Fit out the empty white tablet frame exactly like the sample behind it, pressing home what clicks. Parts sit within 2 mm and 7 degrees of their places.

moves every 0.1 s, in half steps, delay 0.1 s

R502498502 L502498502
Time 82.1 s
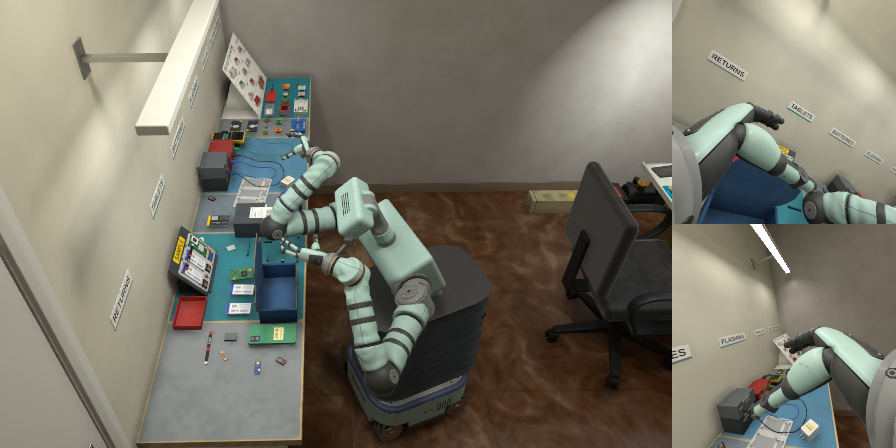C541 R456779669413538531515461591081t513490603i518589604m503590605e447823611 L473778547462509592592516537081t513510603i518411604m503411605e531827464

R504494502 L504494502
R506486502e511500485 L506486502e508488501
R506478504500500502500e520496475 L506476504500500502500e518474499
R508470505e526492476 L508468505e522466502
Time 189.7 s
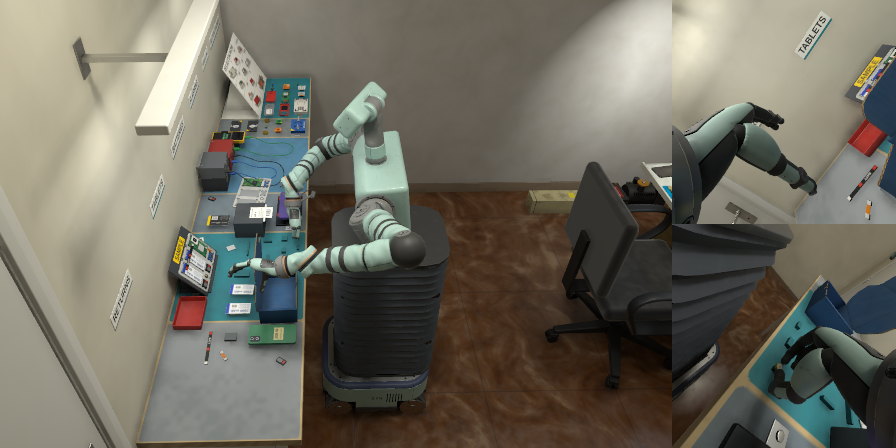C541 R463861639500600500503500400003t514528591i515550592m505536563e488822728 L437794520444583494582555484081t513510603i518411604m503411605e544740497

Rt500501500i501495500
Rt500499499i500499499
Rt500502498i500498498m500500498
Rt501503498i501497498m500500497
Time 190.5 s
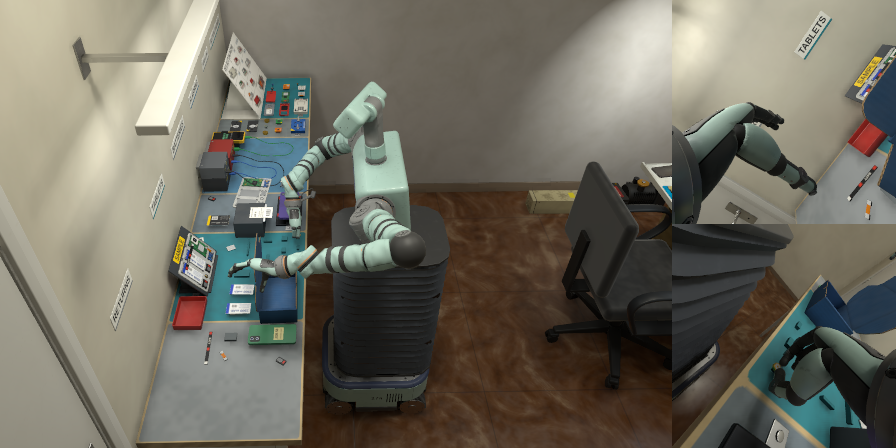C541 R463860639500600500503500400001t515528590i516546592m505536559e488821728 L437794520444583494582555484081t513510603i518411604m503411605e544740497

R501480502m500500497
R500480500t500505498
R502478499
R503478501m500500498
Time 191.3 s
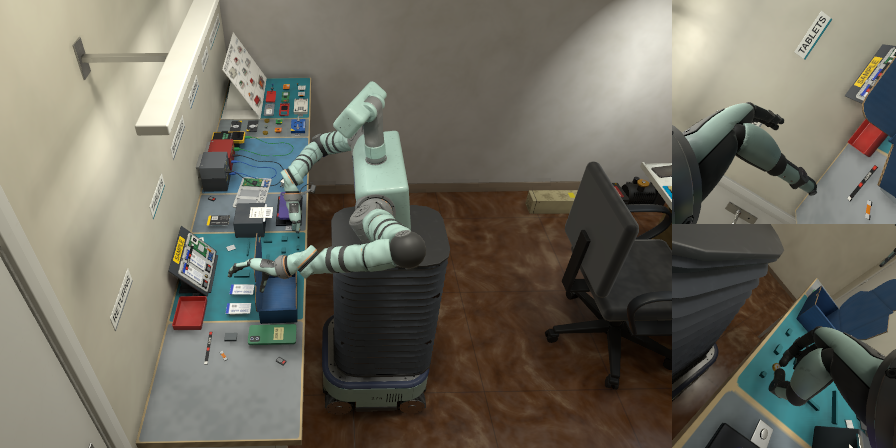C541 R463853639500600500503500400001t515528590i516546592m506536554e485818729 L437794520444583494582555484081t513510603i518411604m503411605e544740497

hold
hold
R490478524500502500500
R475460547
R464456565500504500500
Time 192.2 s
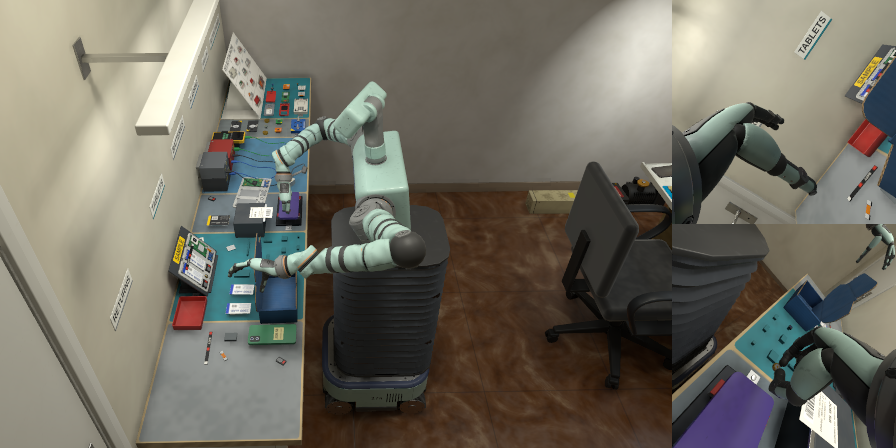C541 R451841659499600499498499400001t515528590i516546592m505537553e491802742 L437794520444583494582555484081t513510603i518411604m503411605e544740497

R441484581500506500500
R439492581501504502500
R439502581501504502500
R441512580501506502500
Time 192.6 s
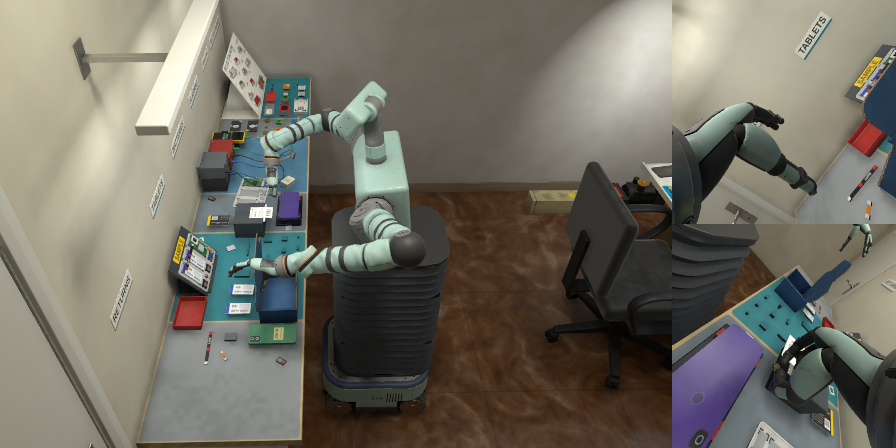C541 R437838677499600499494499400001t515528590i516546592m505537553e493797745 L437794520444583494582555484081t513510603i518411604m503411605e544740497

R442526574501506502500
R448542564
R459556551501502502500
R473564535
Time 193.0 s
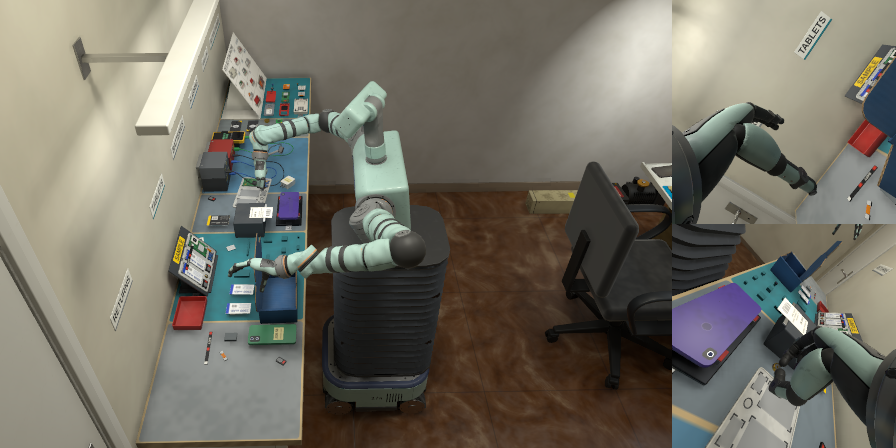C541 R426844691498600498491498400001t515528590i516546592m505537553e492800744 L437794520444583494582555484081t513510603i518411604m503411605e544740497

R486564521
R497548506
R500528500
R502514499
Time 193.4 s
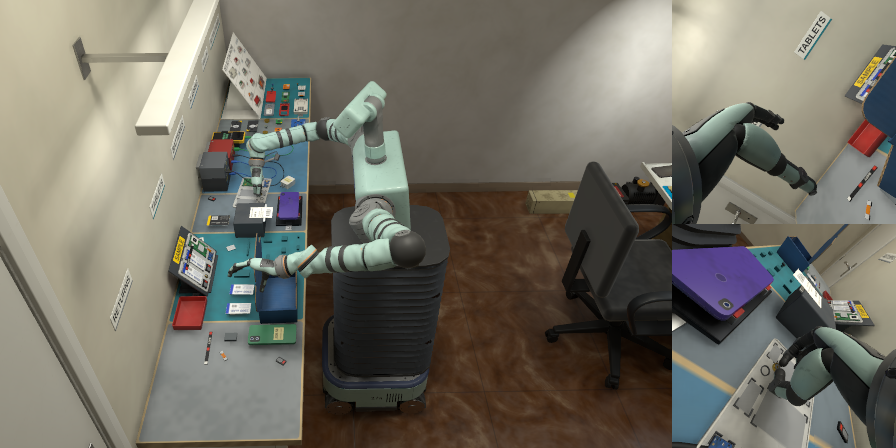C541 R422858696498600498491498400001t515528590i516546592m505537553e491807740 L437794520444583494582555484081t513510603i518411604m503411605e544740497

R503506501
R502502499500500500500
R502502499
hold
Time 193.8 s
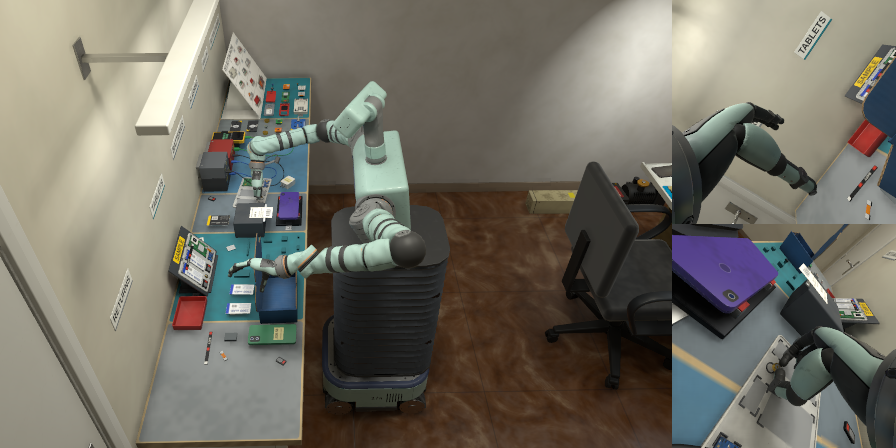C541 R422860696498600498491498400001t515528590i516546592m505537553e491808739 L437794520444583494582555484081t513510603i518411604m503411605e544740497

hold
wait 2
R504500500499500498500
R504502500
R502502499499500498500
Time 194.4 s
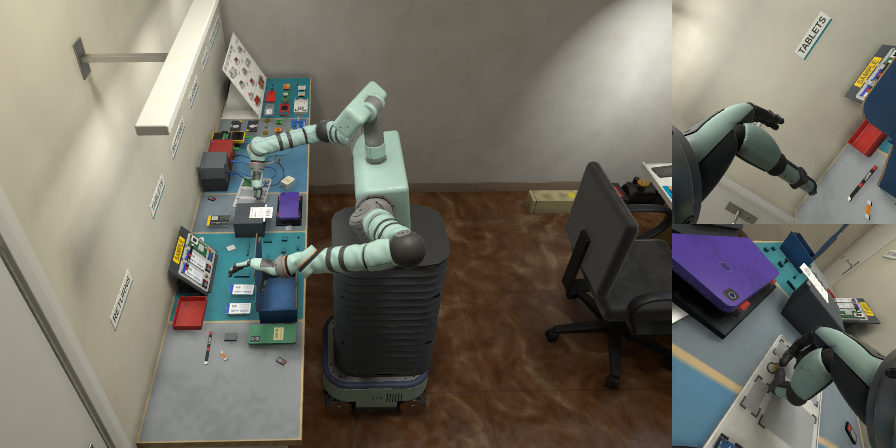C541 R422860696498600498491498400001t515528590i516546592m505537553e491808739 L437794520444583494582555484081t513510603i518411604m503411605e544740497

R502502499
hold
hold
hold
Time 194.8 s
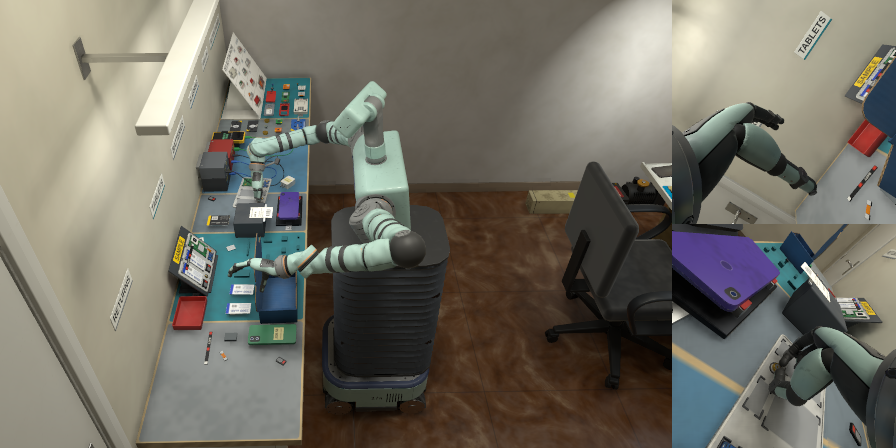C541 R422861696499600498491498400001t515528590i516546592m505537553e491809739 L437794520444583494582555484081t513510603i518411604m503411605e544740497

R503498501t501507498i501493496
Rt501507497i501492495m500501499
R503498501t501508497
R503500501t501509496
R503504501i502492495
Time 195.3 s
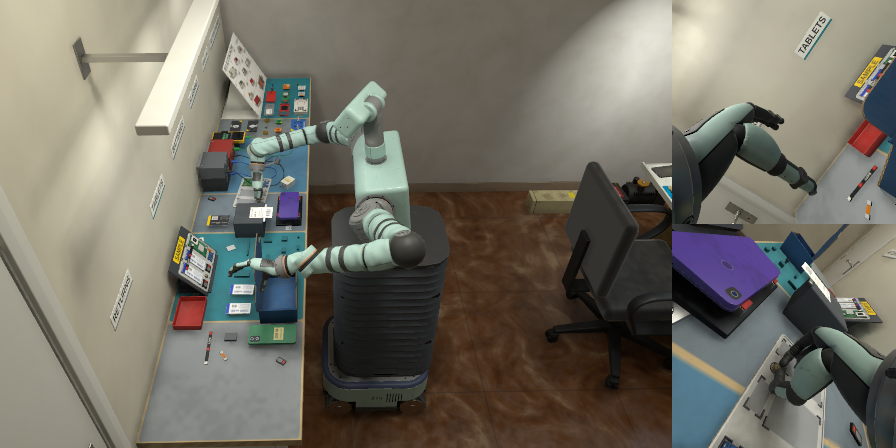C541 R422862696499600498491498400001t515528591i516546592m505538553e491809739 L437794520444583494582555484081t513510603i518411604m503411605e544740497

R503508501
R503512501
R504514500
R505516502
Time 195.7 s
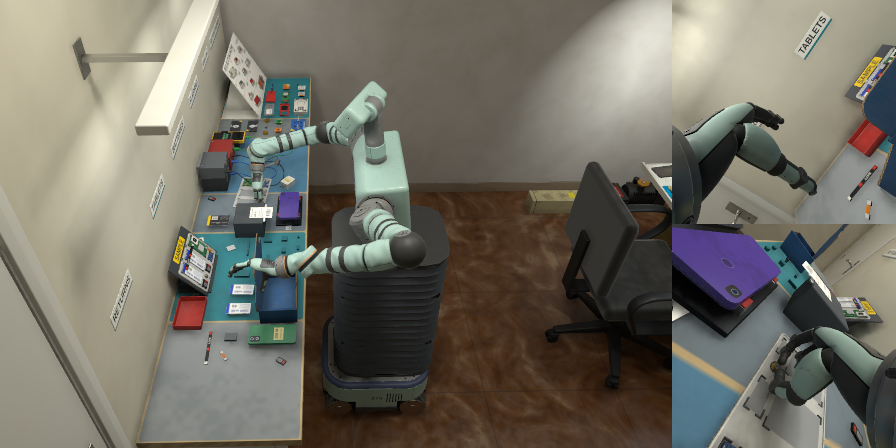C541 R422862696499600498490498400002t515528590i519546591m505538553e491809739 L437794520444583494582555484081t513510603i518411604m503411605e544740497

R504520503
R504524503
R504526503
R504528503
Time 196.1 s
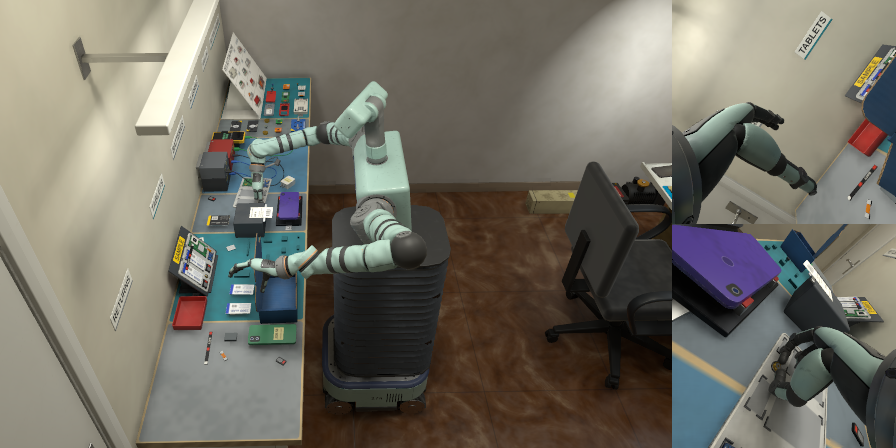C541 R422863696499600498490498401002t514527589i519546590m505538553e491810738 L438794519444582494582555484081t513510603i518411604m503411605e544740496

R504526503
R504518503i498492498
R504508503
R504500503
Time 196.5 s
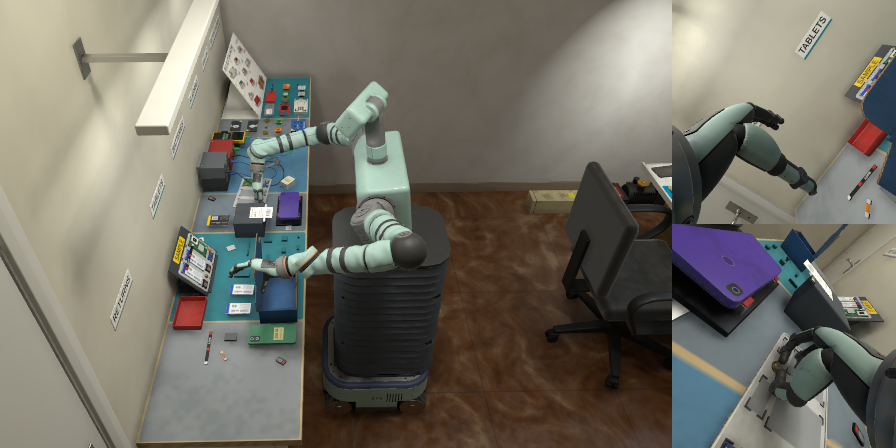C541 R422863696499600498490498401002t514527589i519546590m505538553e490810738 L438794520444583494582555484081t513510603i518411604m503411605e544740497

R504494503
R503492501
R503492501
hold
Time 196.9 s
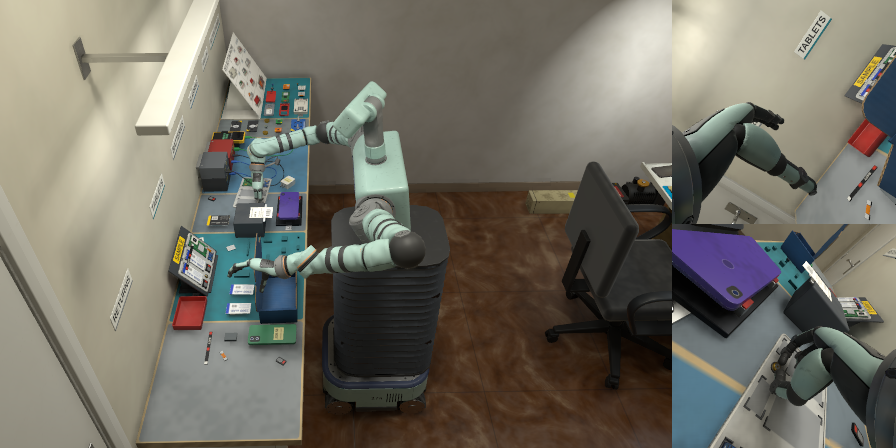C541 R422862696500600498491498400001t514528591i518546592m505538553e491809739 L437794520444583494582554484081t513510603i518411604m503411605e544740497

hold
hold
hold
hold
R502498499t501505498i499495497
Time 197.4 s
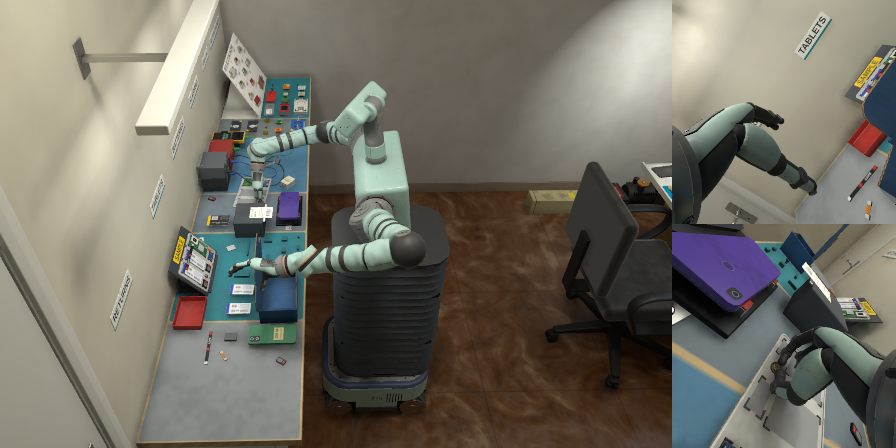C541 R422861696499600498491498400001t514528591i518546592m505538553e491809739 L437793520444583494582555484081t513510603i518411604m503411605e544740497

R502500499t499500500i500499500
Rt500499500i500501500
Rt500498500i500502500
Rt501497500i501503500
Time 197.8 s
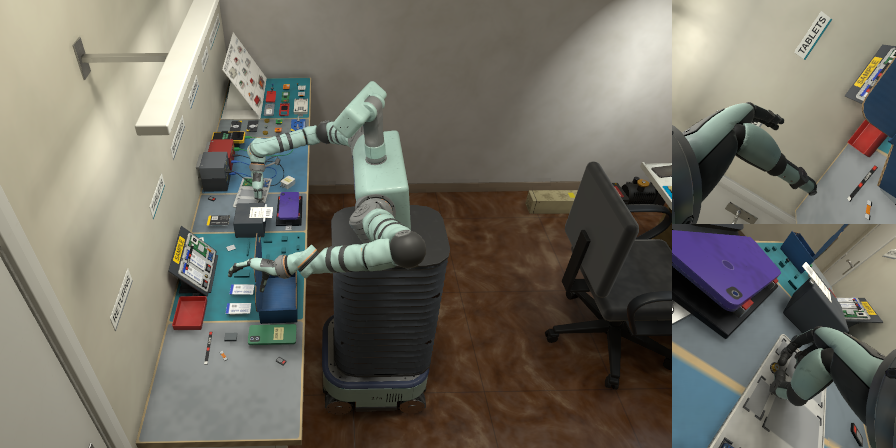C541 R422862696499600498491498400003t513527591i518546592m505538553e491809739 L437793520444583494582555484081t513510603i518411604m503411605e544740497

R503496501i500506500m500499503
R503492501t501500500i499505500m500500505
R501488502i497503500m500500505
R500482500m500500505
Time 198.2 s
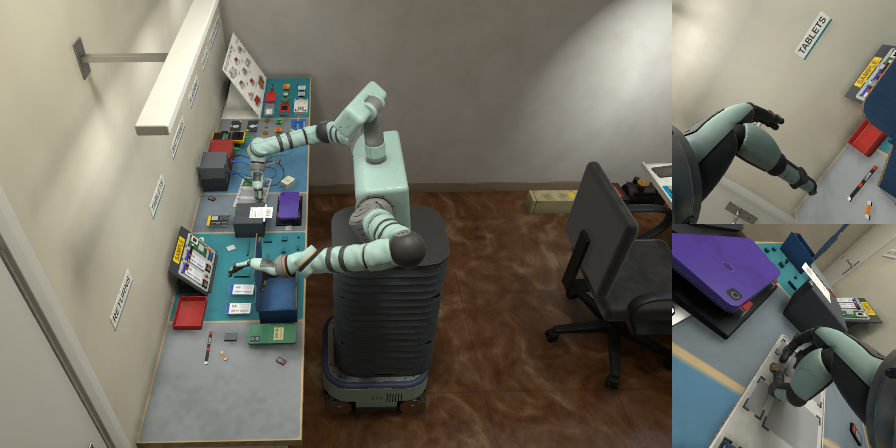C541 R422861696499600498490498400007t514526591i517552592m505538557e491808739 L437794520444583494582555484081t513510603i518411604m503411605e544740497

R498476501t500501499m500499504
R496474502m500499504
R496472500
R497478499i499500500
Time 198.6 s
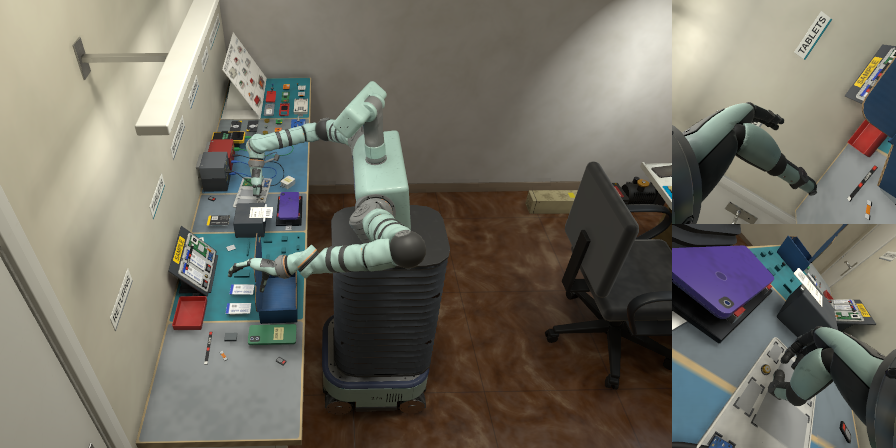C541 R421856696499600498490498400005t514527590i516552592m505537562e490806740 L437794520444583494582555484081t513510603i518411604m503411605e544740497

R498486501
hold
hold
hold
R510470485497500504500t500496500i500504499
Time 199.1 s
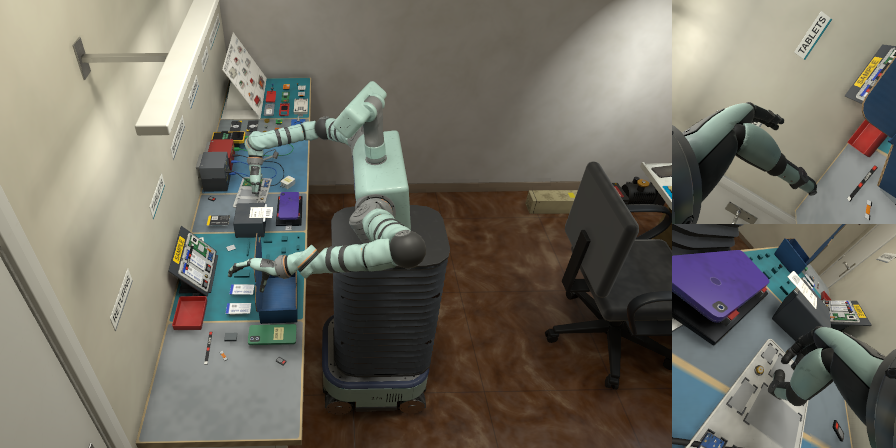C541 R421854697499600498490498400005t514527590i515552592m506537562e490805740 L437794520444583494582555484081t513510603i518411604m503411605e544740497

R520444469496500509500
R530432454492498515500
R539432441490496519500
R542440430486494521500
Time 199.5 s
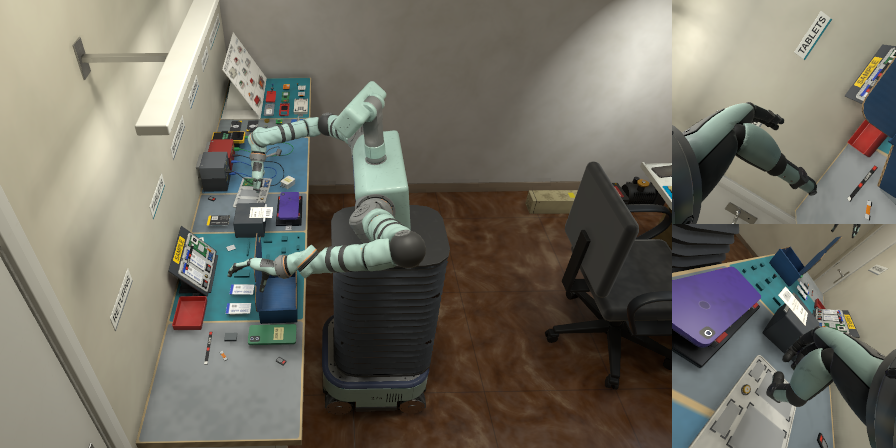C541 R425843688491599494492493401010t514523590i515556591m505537562e495801745 L437794520444583494582555484081t513510603i518411604m503411605e544740497

R543452420485494522500
R542468414486494521500
R542478409489496517500
R541486408492498511500
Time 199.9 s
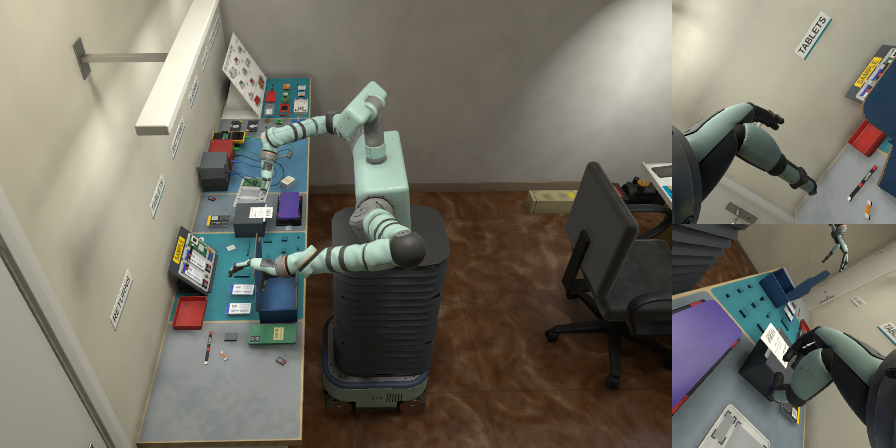C541 R434834670475596485498484401011t514523590i515556591m505537562e498804745 L437794520444583494582555484081t513510603i518411604m503411605e544740497

R540494406495498507500
R537500403e461540462
R532504403499498498500e450542450
R530510404503500494500e443536440
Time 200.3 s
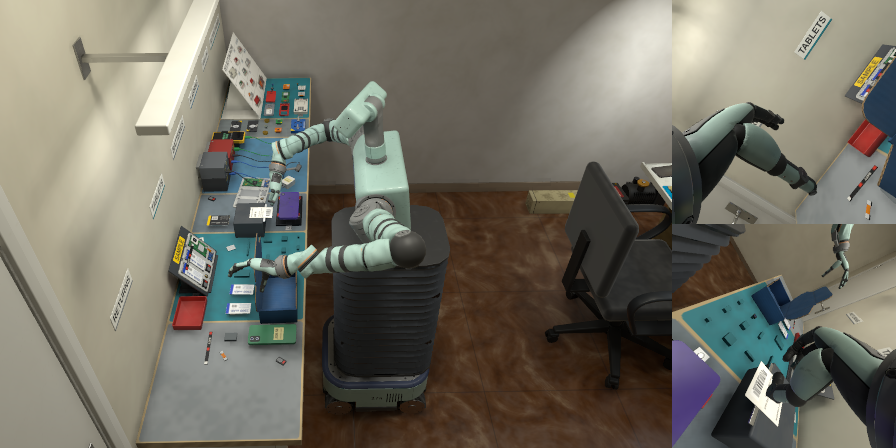C541 R442833649471594482499481402011t514523590i515556591m505537562e490812737 L437794520444583494582555484081t513510603i518411604m503411605e544740497

R530514404506502490500e438532431
R528518403509502486500e434530420
R523522404509502484500
R518530406512502480500
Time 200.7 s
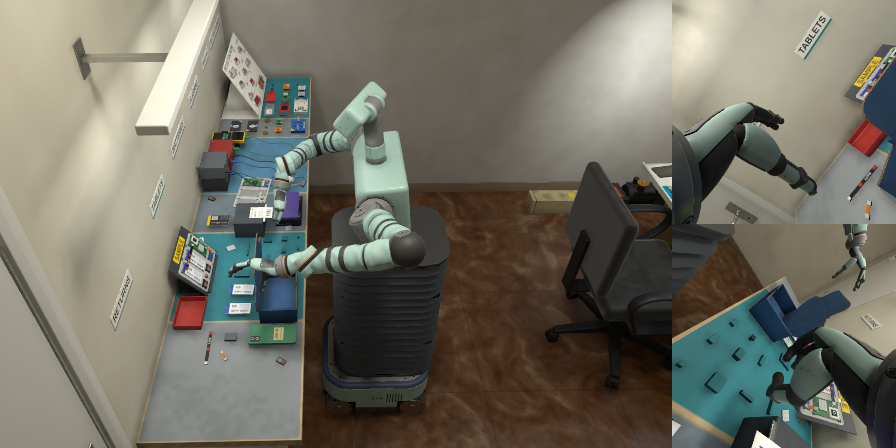C541 R447838627480597488497487401011t514523590i515556591m505537562e475818719 L437794520444583494582555484081t513510603i518411604m503411605e544740497

R513538414513504477500
R508542430511504478500
R502542449508502482500
R498532471505502488500
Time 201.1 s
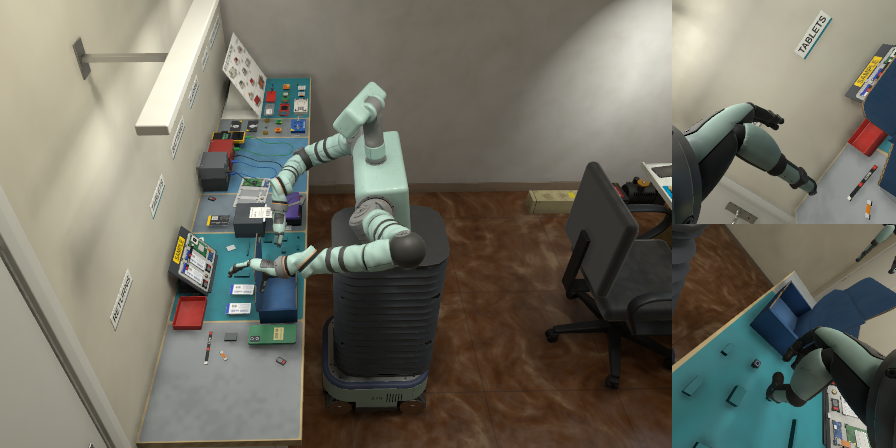C541 R450847610495600498493497400011t514523590i515556591m505537562e467820702 L437794520444583494582555484081t513510603i518411604m503411605e544740497

R497522490502502495500
R497512499
R500506500500500500500
hold
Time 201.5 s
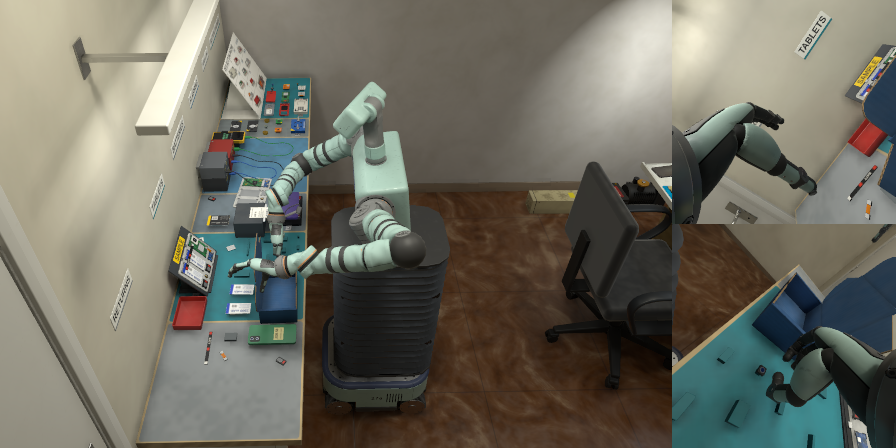C541 R449852607500600499492499400011t514523590i515556591m505537562e467821699 L437794520444583494582555484081t513510603i518411604m503411605e545740497

R501500502
hold
hold
hold
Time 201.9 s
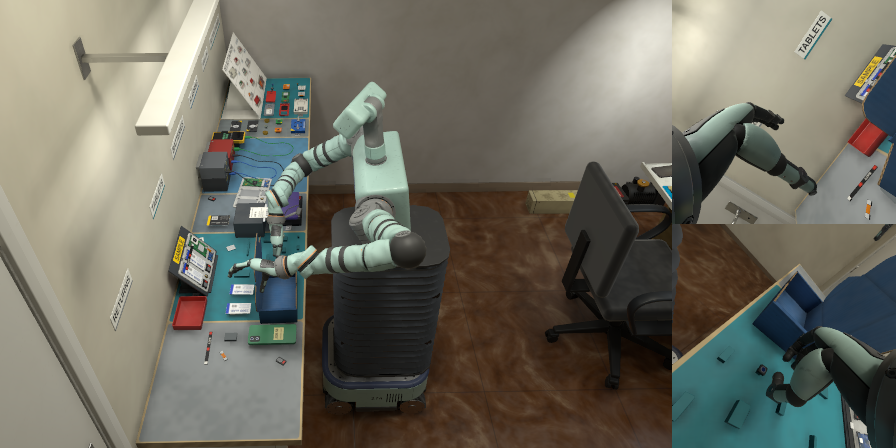C541 R449853607500600500492500400011t514523590i515556591m505537562e467821699 L437794520444583494582555484081t513510603i518411604m503411605e544740497

hold
R506508499502500499500e507512492
R509520495e510518490
R508522498
R507518501
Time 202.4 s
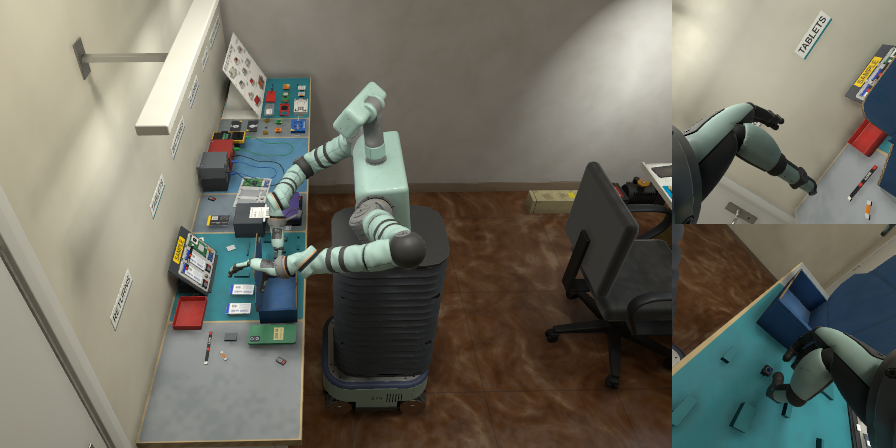C541 R450856606500600501492501400011t514523590i515556591m505537562e469824698 L437794520444583494582555484081t513510603i518411604m503411605e544740497

R505516502
R503514501
R501508502
R501504502
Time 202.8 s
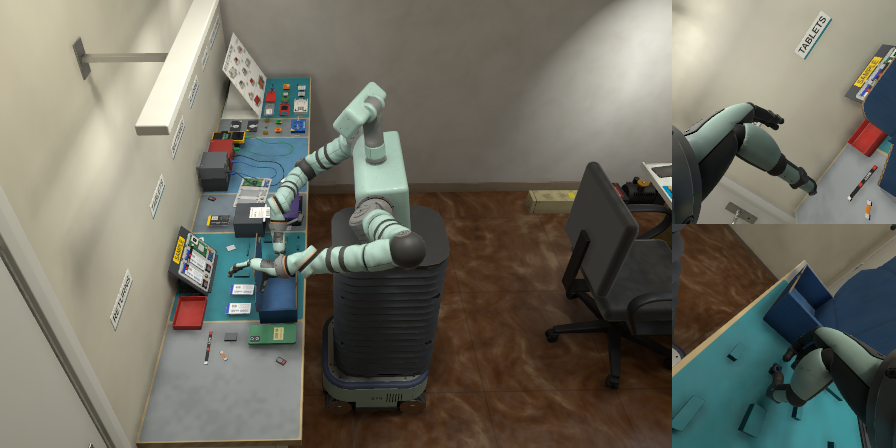C541 R451860606500600501492501400011t514523590i515556591m505537562e470826698 L437794520444583494582555484081t513510603i518411604m503411605e545740497

hold
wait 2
Rt500505500i500496500
hold
Ri500496500
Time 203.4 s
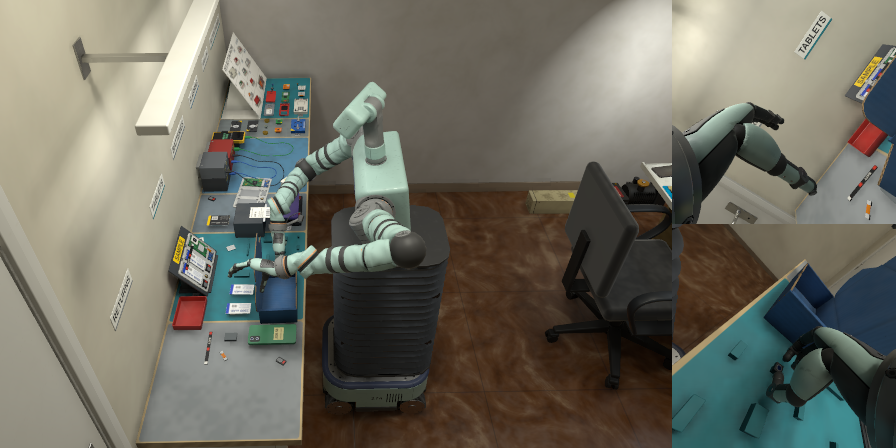C541 R451860606500600501492501400010t514524590i515555591m505537562e471826698 L437794520444583494582555484081t513510603i518411604m503411605e544740497

Ri500496500
Ri500496500
Rt500501500i500496500
Rt500502500i500496500
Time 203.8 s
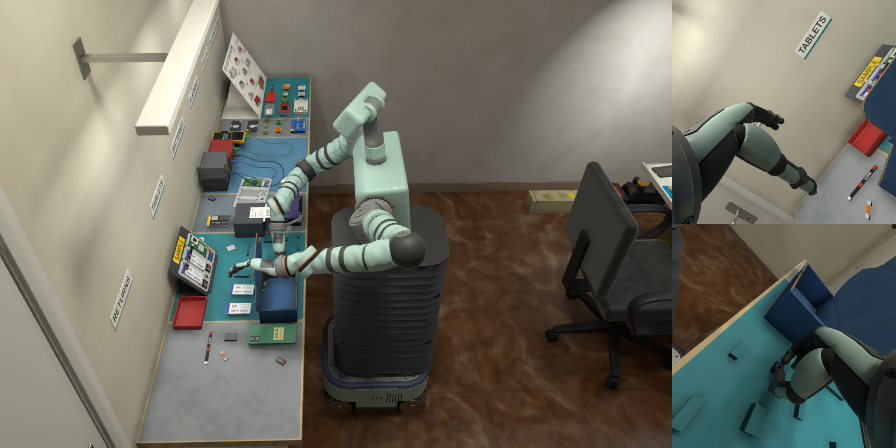C541 R451860606500600501492501400002t514528590i515549591m506537562e471826698 L437794520444583494582555484081t513510603i518411604m503411605e544740497

Rt500499500i500499500
Rt500501499i500498499
Rt501503498i501497498m500500497
R502494504
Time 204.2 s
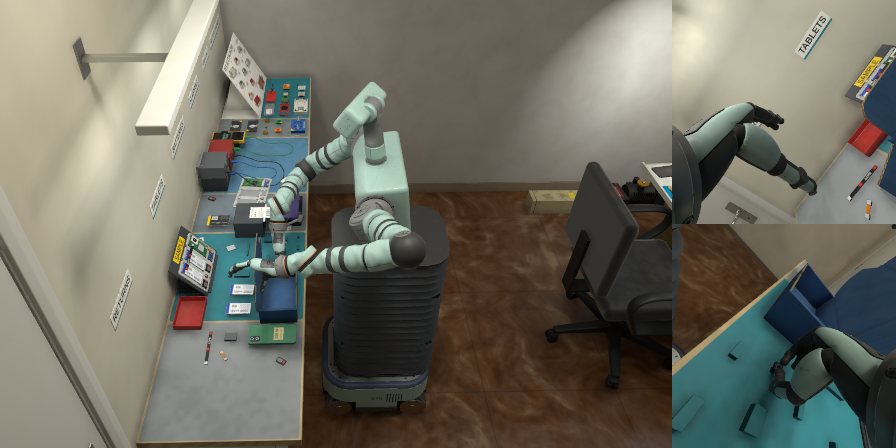C541 R451860606500600501492501400002t514528590i515548592m506537562e471826698 L437794520444583494582555484081t513510603i518411604m503411605e544740497

R504488503t501505498i501495498
R503484501m500500497
R501480502
R501478502m500500497
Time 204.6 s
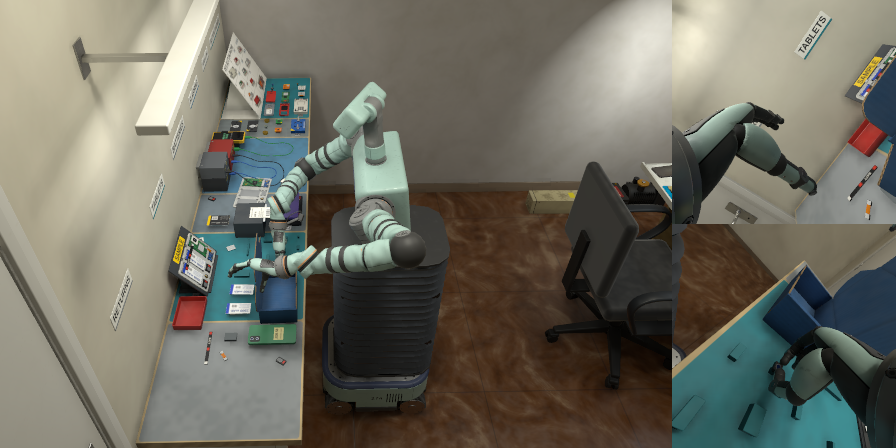C541 R451858606500600501492501400002t515528590i516548592m506537558e469825698 L437794520444583494582555484081t513510603i518411604m503411605e544740497

R501478502
R503478501m500500498
R503478501
R501482502m500500498
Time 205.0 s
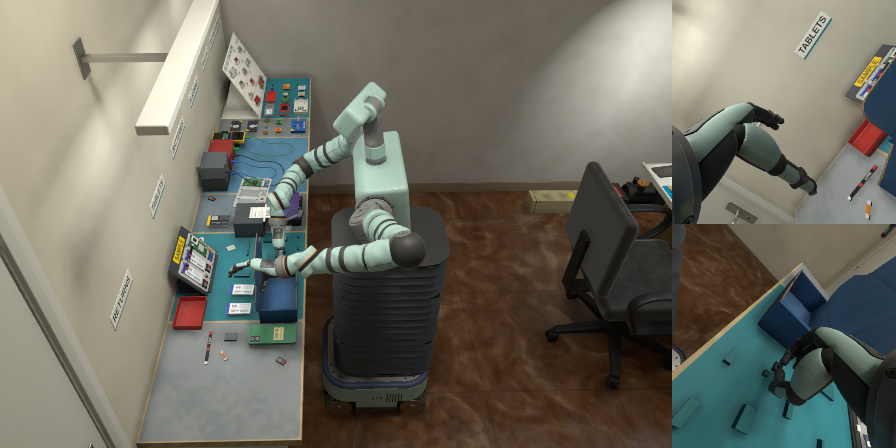C541 R451854606500600501492501400002t515528590i516548592m506537555e468822698 L437794520444583494582555484081t513510603i518411604m503411605e544740497

hold
hold
Rm500501499
hold
R506486515500504500500
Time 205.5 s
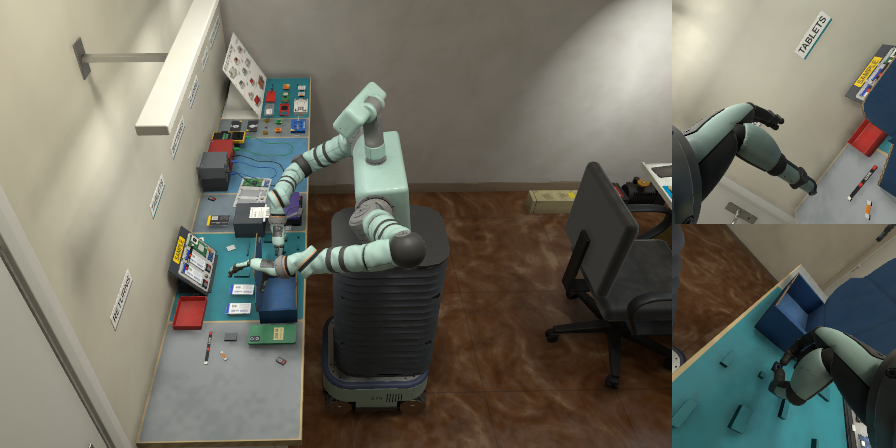C541 R451852606500600501492501400002t515528590i516548592m506538553e467822698 L437794520444583494582555484081t513510603i518411604m503411605e545740497

R513470541500510500500
R513458566500518500500
R506454583500526500500e522478575
R498458594500530500500e531476583
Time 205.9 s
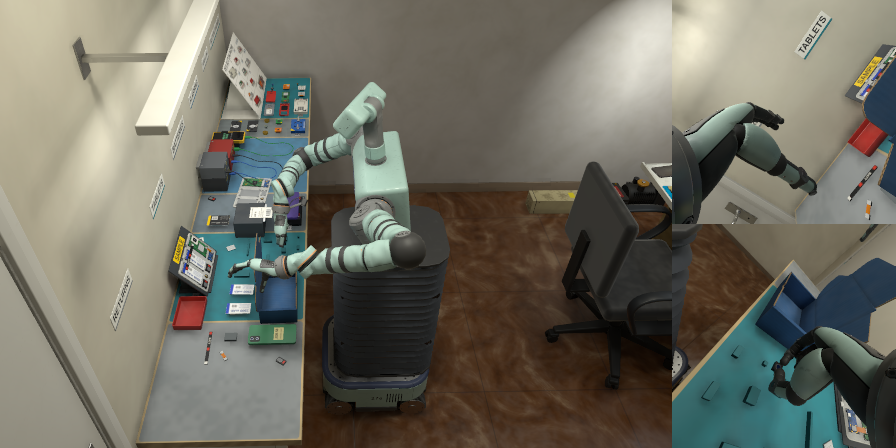C541 R452845619500600500479500402002t515528590i516548592m506538553e470818711 L437794520444583494582555484081t513510603i518411604m503411605e545740497

R489464599500532500500e536468585
R479470600500534500500e542466582
R472474599499534498500
R469480598499536498500
